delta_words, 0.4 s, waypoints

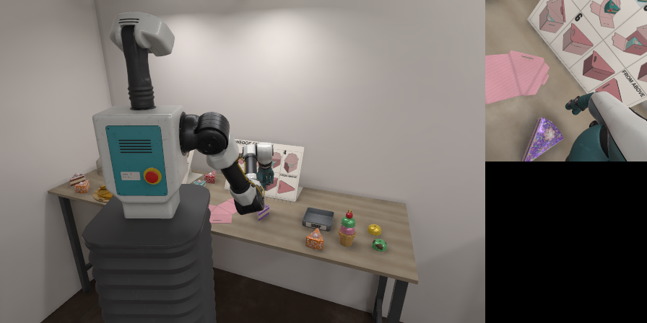R 85 657 1300, -4 95 -30, 13 30 95, 96, tips 15 -12 123, 23 106 124, 6 106 125, -10 40 67, -22 39 60. Base. Camera 789, 0 36 93, 100 1 0

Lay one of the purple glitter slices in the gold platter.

R left 1 down 19 away 1 cw 9 close 29t500519501i501480501m500481500r500500500l500500501
